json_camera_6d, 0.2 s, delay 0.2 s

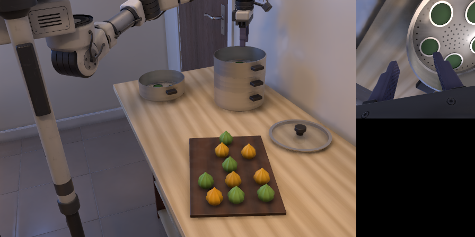R 250 -294 1394, 6 87 48, -32 47 -82, 52. Base. Camera 644, -6 -87 -48
{"arm": {"position": [0.250, -0.294, 1.394], "rotation": [0.945, 0.105, -0.311, -0.322, 0.474, -0.819], "gripper": 0.052}, "base": [0.000, 0.000, 0.000]}

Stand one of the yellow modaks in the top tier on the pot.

{"arm": {"position": [0.223, -0.260, 1.306], "rotation": [0.935, 0.116, -0.334, -0.349, 0.463, -0.815], "gripper": 0.052}, "base": [0.000, 0.000, 0.000]}
